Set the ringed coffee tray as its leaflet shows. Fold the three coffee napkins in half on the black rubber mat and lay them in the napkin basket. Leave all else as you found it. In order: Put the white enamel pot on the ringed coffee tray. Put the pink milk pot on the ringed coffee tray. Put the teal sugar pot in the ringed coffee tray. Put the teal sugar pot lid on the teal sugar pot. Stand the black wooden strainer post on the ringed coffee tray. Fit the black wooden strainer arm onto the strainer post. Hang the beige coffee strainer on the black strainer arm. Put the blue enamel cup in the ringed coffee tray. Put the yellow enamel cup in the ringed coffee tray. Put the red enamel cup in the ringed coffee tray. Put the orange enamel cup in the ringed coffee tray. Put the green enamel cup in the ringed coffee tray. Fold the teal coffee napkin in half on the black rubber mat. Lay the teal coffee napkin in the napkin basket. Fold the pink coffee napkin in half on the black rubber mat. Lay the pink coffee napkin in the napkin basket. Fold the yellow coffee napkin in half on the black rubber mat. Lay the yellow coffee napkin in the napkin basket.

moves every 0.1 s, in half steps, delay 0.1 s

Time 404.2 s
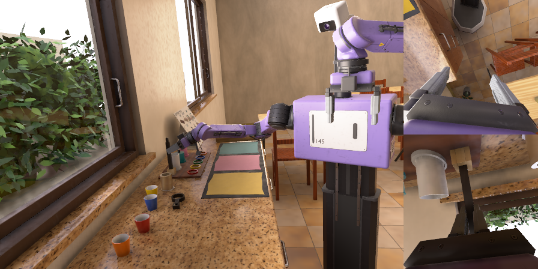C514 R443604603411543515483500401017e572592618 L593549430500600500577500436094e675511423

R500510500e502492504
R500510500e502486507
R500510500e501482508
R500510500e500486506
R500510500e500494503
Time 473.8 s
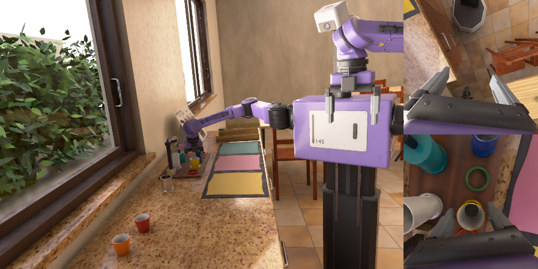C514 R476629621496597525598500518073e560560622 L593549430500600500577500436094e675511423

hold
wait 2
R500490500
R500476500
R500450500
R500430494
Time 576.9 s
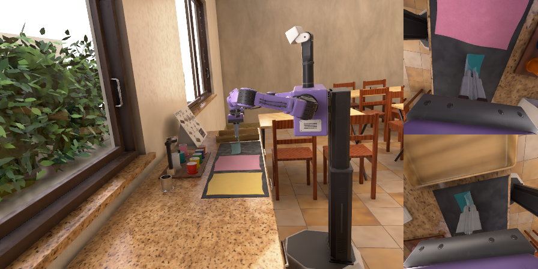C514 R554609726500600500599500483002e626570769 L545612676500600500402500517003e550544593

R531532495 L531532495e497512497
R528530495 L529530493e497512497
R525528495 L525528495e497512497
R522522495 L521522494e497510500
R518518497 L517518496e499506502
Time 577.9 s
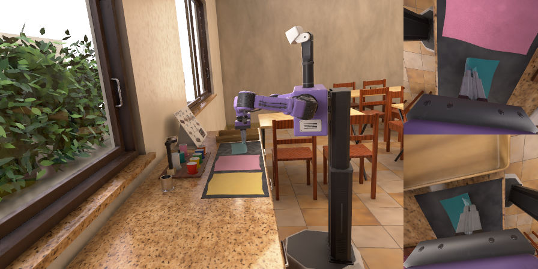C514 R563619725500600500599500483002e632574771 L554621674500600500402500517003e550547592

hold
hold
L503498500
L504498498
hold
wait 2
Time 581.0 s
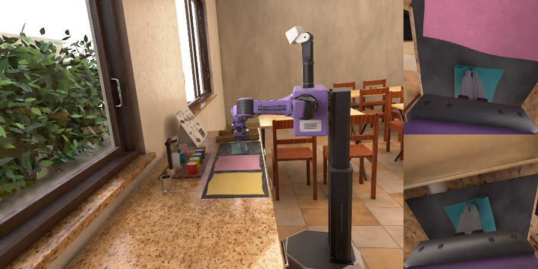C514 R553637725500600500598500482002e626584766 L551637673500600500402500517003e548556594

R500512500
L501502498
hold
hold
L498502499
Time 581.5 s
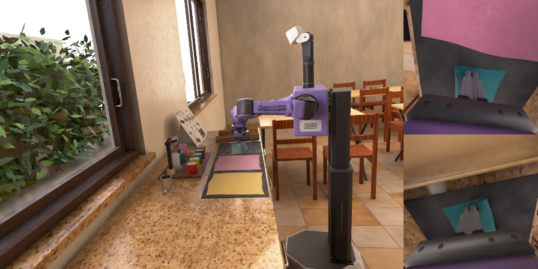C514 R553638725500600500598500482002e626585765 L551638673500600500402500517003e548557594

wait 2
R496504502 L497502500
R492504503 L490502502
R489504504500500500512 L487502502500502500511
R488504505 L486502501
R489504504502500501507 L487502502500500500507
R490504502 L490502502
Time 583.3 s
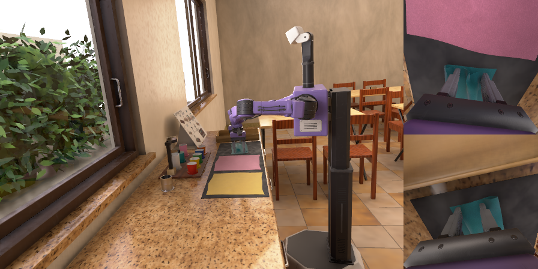C514 R547638726500600500598500482046e622584763 L545638675500600500402500518056e548557595

hold
hold
R497502500
hold
R500504500 L500504500
R500504500
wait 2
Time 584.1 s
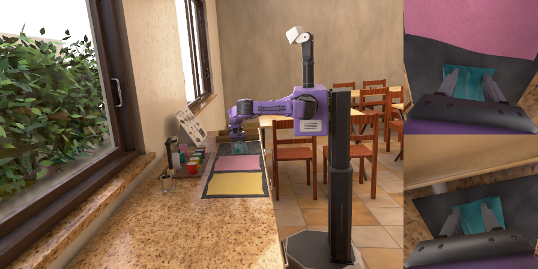C514 R547638726500600500598500482046e622584763 L545638675500600500402500518056e548557595

hold
hold
hold
hold
hold
hold
hold
hold
L498506499
hold
L498504499
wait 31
L498506499
L495506496
R497502500 L494504492500500500504
R497504500 L492504491
L493504489499500502506
R499504502500500500497 L493504489
R497504503500500500509
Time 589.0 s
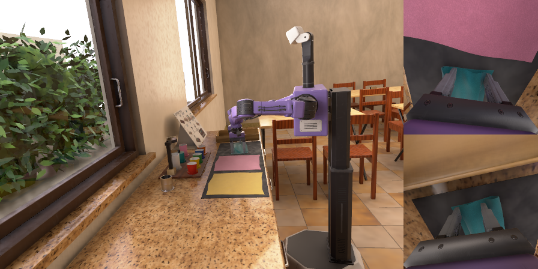C514 R547638726500600500598500482046e622584763 L544638673499600500402499518064e548557593

hold
hold
L497506497
L497506497500500500500
hold
hold
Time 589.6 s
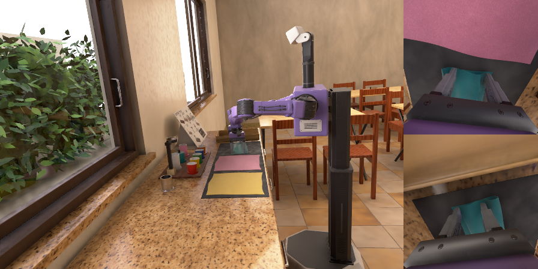C514 R547638726500600500598500482046e622584763 L543638673500600500402500518064e548557593

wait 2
R499498502 L497500497
R499490502 L497492497
R500474500 L497476497
R504462498499498502500 L503462500
R522460493500494503500 L521458503500494503500
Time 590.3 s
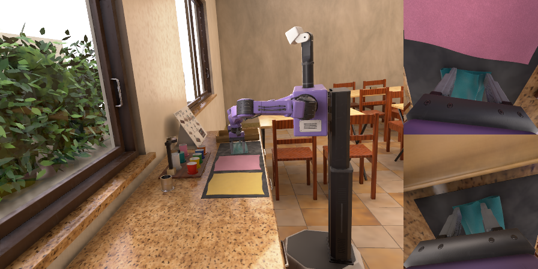C514 R547636727500600500598500482045e622582764 L543636672499600500402499518064e548555592

R539468488500488506500 L544468504499490504480e503476503
R548482483500486506500e536498523 L554482504500486506500e503478508
R550494485500486506500e538506520 L554492504500486506500e505478512
R544500485499488504500 L544498504499488504500e504482514
R534502487500490503500 L537500503500490503500
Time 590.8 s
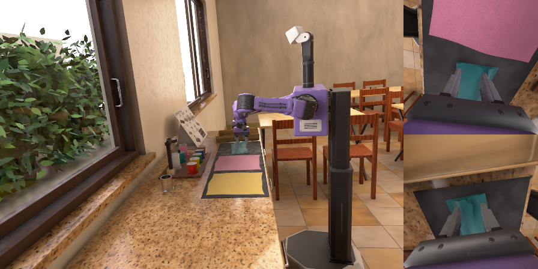C514 R556630724496600500599504491045e630581769 L553631673495600500401496509044e549549594

R523502491500494503500 L526502501
R515502495502496501500 L517502501499496502500
hold
R503500500
hold
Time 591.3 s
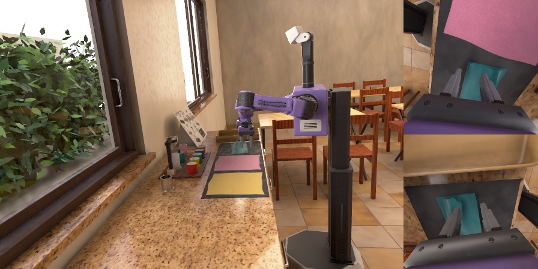C514 R560630722494600500600506495045e632581770 L557631673494600499400494505044e550548596

hold
hold
R501504498 L501504498
R501510498 L501508498503500500500
R504518498 L502518501
R505524497 L502524501
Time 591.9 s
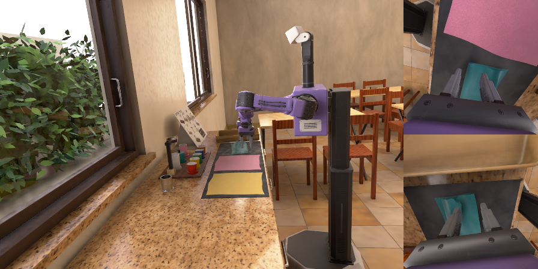C514 R560632722494600500600506495045e633581770 L557632673494600500400494505044e549549595

R507526498498500499500 L502526501
R507524498 L500524500
R504518498 L500518500
R501512498 L500512500
L500504500503500500500
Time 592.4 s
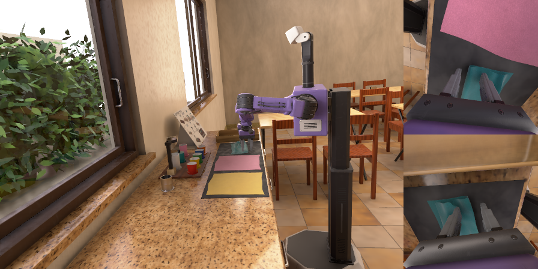C514 R562637722495600500600505495045e633583770 L557637674494600500400494505044e549551597

R500504500 L500502500e498510493
hold
hold
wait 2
R500504500 L500504500
R500508500 L500508500
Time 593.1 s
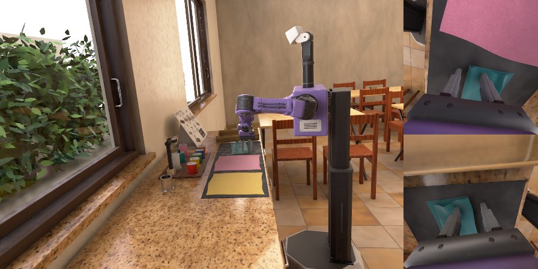C514 R562637722494600500600506495045e634583770 L557637674494600501400494505044e549552596

R500510500 L500508500
R500508500 L500508500
R500508500 L500506500
L500508500
hold
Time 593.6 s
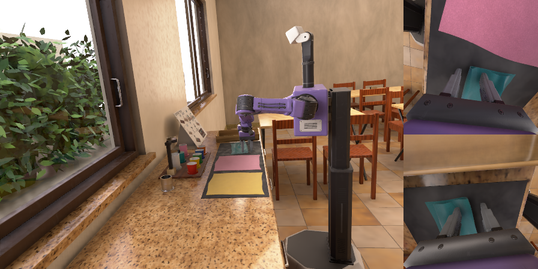C514 R562638722494600500600506495045e633584770 L557638674494600501400494505044e549553596

R500506500
hold
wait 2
R500506500498500499500 L500506500498502499500
R501506498500500494500 L501506498498502496500
L501506498497502495500
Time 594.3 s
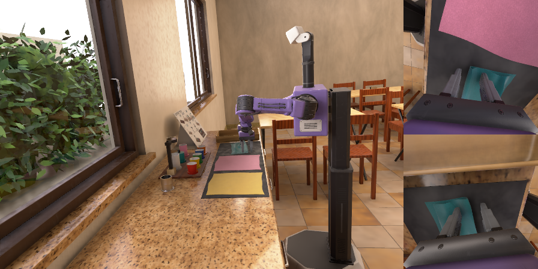C514 R562638722496600500600504495045e633584769 L557639674496600500400496506044e549553596

R500506500
R500506500500500497495 L501506498498500499495
hold
hold
hold
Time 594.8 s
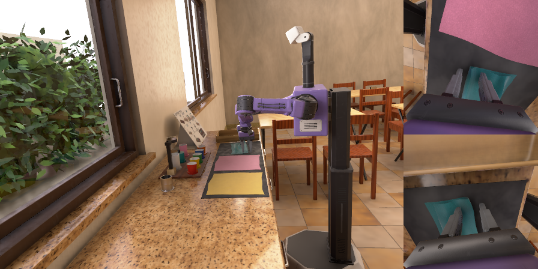C514 R561638722497600500600503495040e632583769 L557639674497600500400497506039e549553597

R500508500498500499495 L500506500500500497495
hold
R500506500500500497495 L503506500500500497496
R500506500500500497500
R500508500500500497495 L503506500501500498495
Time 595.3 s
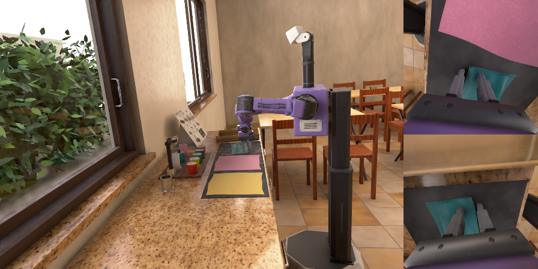C514 R561638722497600500600503495030e632583769 L557639674497600500400497506031e549553597

R500508500
R500508500498500499494 L503506500500500497495
hold
L502506501498500499497
R500506500
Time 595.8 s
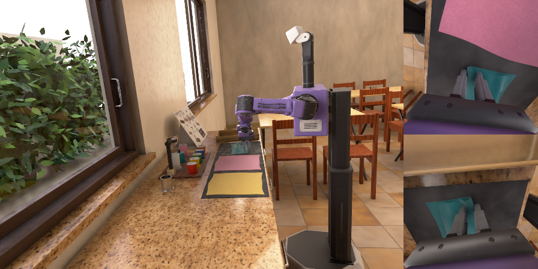C514 R561638722496600500600504495020e632583769 L557639674497600500400497506019e549553597

R500508500500500497495 L500506500501500498497
hold
R499508502
hold
R499506502498500499492 L503506500498500499492
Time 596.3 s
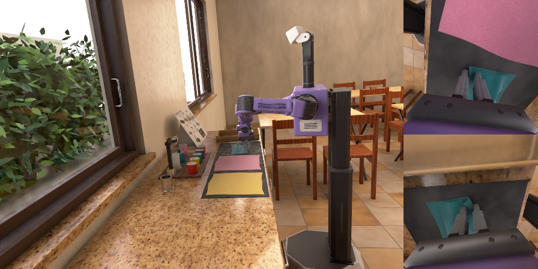C514 R561638722497600500600503495016e632583769 L557639674497600500400497506017e549553596

R500508500498500499492 L503506500498500499492
R499508502498500499495
L497508500
hold
R502510504
L497506500
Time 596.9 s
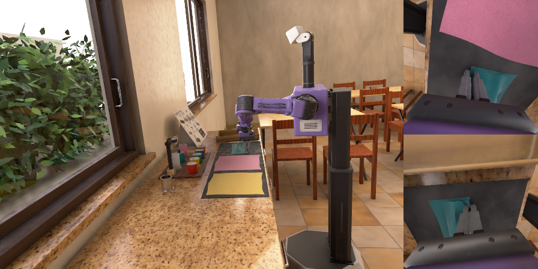C514 R561638721497600500600503495004e631583769 L558639674497600500400497506008e549553597

R500508503501500498490
hold
R502510504
hold
R502508504
hold
L497508500
hold
L497506500
R502508504500502497500
hold
R502510504
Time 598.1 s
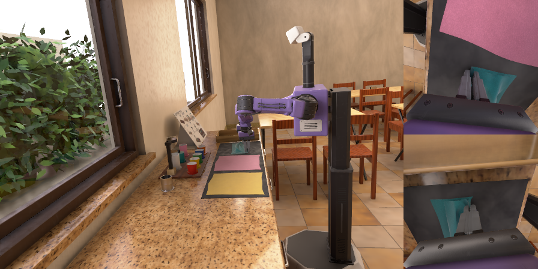C514 R560638721497600500600503495002e631583769 L558638674498600500400498506008e549553597

hold
R502508504
hold
L497508500
hold
L497506500
hold
hold
hold
hold
hold
R502510504
hold
R502508504
L497508500
hold
L497506500
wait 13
L497508500
hold
L497506500
hold
hold
hold
hold
hold
hold
hold
hold
L497506500500500500505
L497504500500500500495
L499504502500500500494
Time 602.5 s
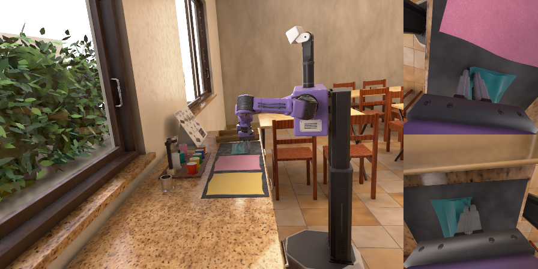C514 R560638721497600500600503495002e631583769 L558638674498600500400498506006e549553597

L500504500500500500495
hold
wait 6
R502502504 L497496500
R499490504 L496484502498500499500
R496470505498500496500 L495462503500500497500
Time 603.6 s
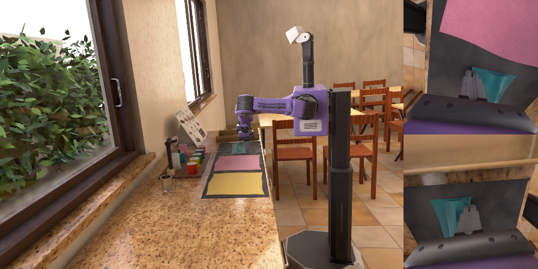C514 R560637721497600500600503495002e631582769 L557638673497600500400497506002e549552596

R495448503498502496500 L493442502
R490428502e484468500 L489426501500502497500e506466484
R489416501500504497500e480462499 L484416500498504496500e506468487
R483412501501504496500e475458495 L476410500498506496500e508468488
R479412503500506497500e474454494 L469410502498506499500e509466489
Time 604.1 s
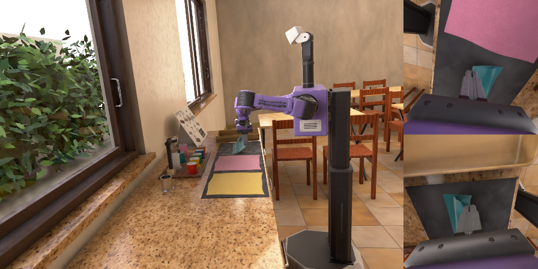C514 R559623722499600499600501493002e628575769 L555623674500600500400500507002e550545593

R476414503501508498500e474454491 L465412504500508500500e509466492
R476416503501510498500e477452490 L465414504500508500500e511466496
R477420502501508498500e478452489 L465420504500508500500e510472498
R480426502500508500500e481456489 L466426503500508500500e510476501
R483438501500506500500e485464490 L472438502e507480504
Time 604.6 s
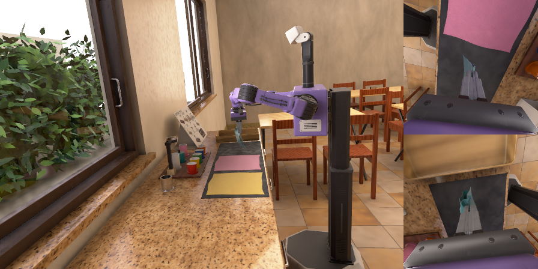C514 R553604723501600500599499487002e622564767 L547603675500600500401500513002e553538592

R486450501500506500500 L477450502498506499500
R490466502 L486466501
R494478500 L490478499
hold
L497496500
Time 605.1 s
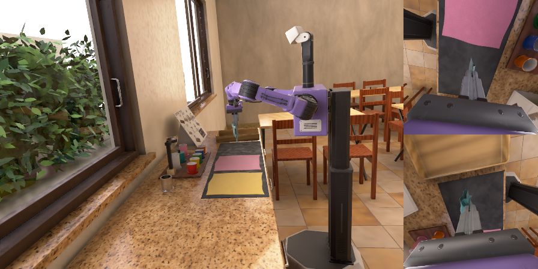C514 R551595723501600499599499484002e620559765 L543594675501600500401501516002e554535592

L500500500
hold
hold
hold
hold
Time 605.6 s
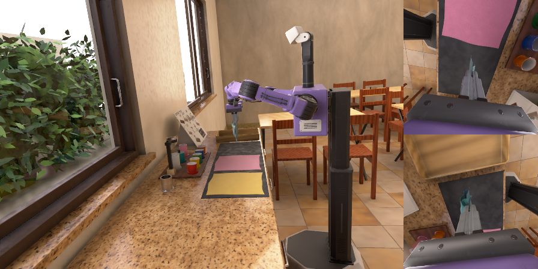C514 R551595723501600499599499484002e620559765 L543594675501600499401501516002e554535593

hold
hold
hold
hold
hold
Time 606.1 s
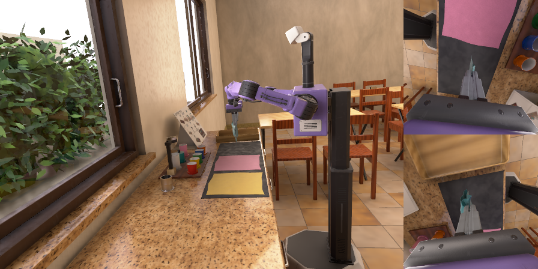C514 R551595723501600499599499484002e620559765 L543594675501600500401501516002e554535593

hold
hold
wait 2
R499504502 L497504500
R496508502 L494510500
R489518504502502501500 L489522501500502503500
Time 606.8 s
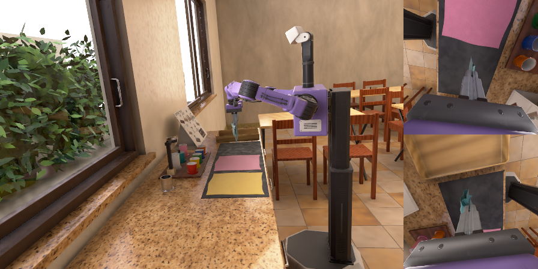C514 R551595723501600499599499484002e620559765 L542594675501600500401501516002e554535593

R483528504 L485532503
R480540504 L480542504
R480546504e491532495 L480548504e489532507
R489552504502502501500e497536497 L487552502e489534501
R502552501e507536504 L500554500502502501500
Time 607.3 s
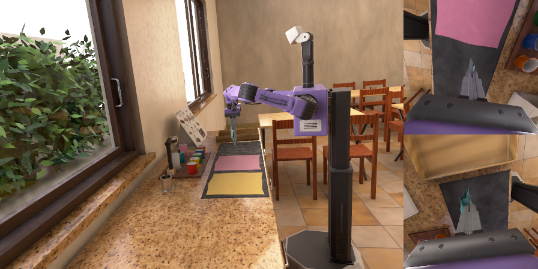C514 R547603724500600500599500483002e618565764 L539603676500600500401500517002e552541594

R517550499 L515552497
R529546496 L528548495
R536544494 L536544491
R541542493 L539542491e497516495
R541540493 L541542493e497518495
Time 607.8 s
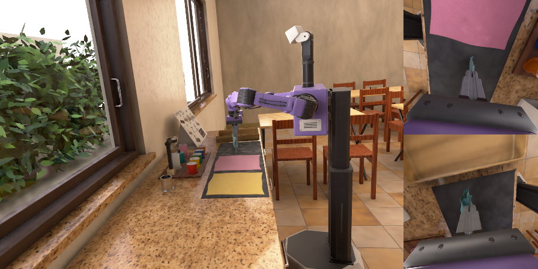C514 R552614723499600500598501482002e623571767 L543614676499600500402499518002e550544593

R541542493 L539540491e497516497
R542540494 L541540493e497512497
R543540492 L542540491e497512500
R543540492 L542540491e497512500
R541540493 L542538491e497512503
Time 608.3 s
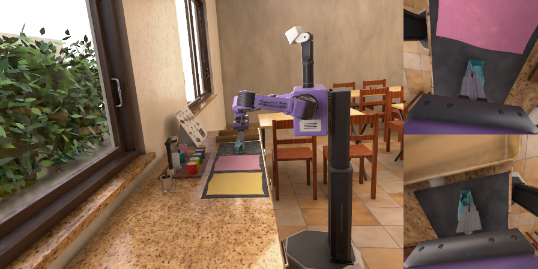C514 R561623721499600500598501482002e630575770 L553624674499600500402499518002e550548593

R541540493 L542540491e497512503
R541538493 L542540491e498514506
R539538494 L538538493e498514506
R535534496 L535534493e498514506
R529528496 L529528493
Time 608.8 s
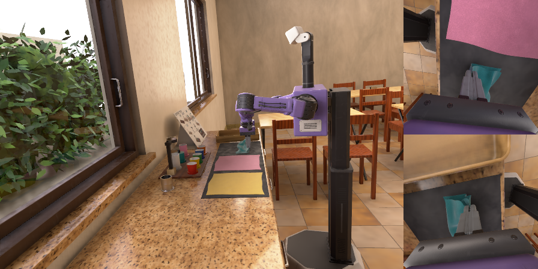C514 R570632720500600500598500482002e636579772 L562633672499600500402499518002e549551594

R522522495 L524524494
R515516497 L514516496
R510512498 L510510498
hold
L499506502
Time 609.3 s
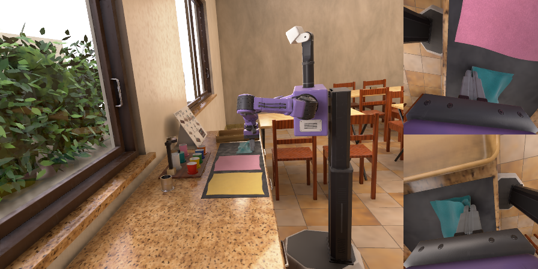C514 R575637719500600500598500482002e639580773 L566637671499600500402499518002e549552595

hold
hold
hold
R503500500500500500518 L501498498500500500518
R504500501500500500540 L504500498500500500540
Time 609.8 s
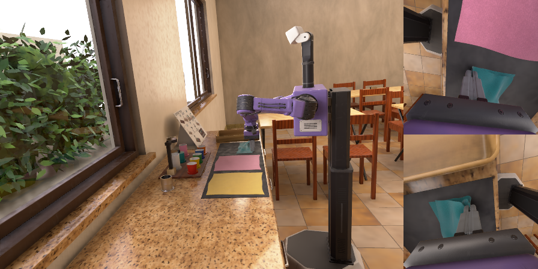C514 R574637719500600500598500482002e639580773 L566637671499600500402499518002e549552595

R508500499500500500539 L507498498500500500533
R508496499 L508496499
R508490497 L508490499
R507484498 L507484498
R504478498 L504478498
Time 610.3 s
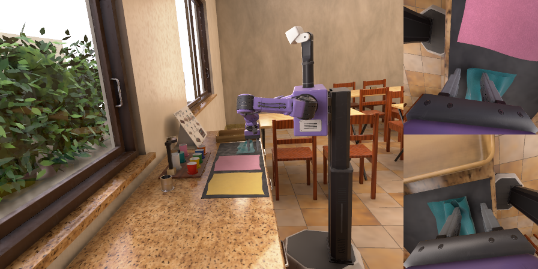C514 R576636719500600500598500482046e640579773 L568636671499600500402499518047e549551595

R503474500 L503474500
R500472500 L502472501e503490497
R500476500 L500476500
R500484500 L500486500
L500494500
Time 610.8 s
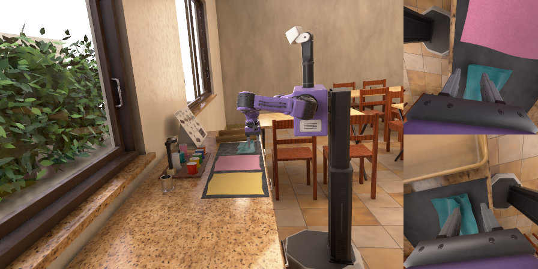C514 R577630719500600500598500482046e640576774 L568631671499600500402499518047e550548594

R500498500
hold
hold
R496500502500500500487
R490500502
R482502506
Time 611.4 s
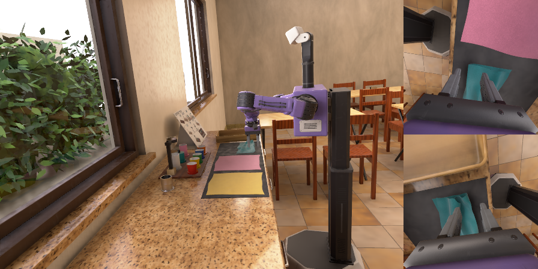C514 R576630719500600500598500482033e639576774 L568630671499600500402499518047e550548594

R475504510e490510494
R467506514
R463510516
R470518514500500500500
R481526507
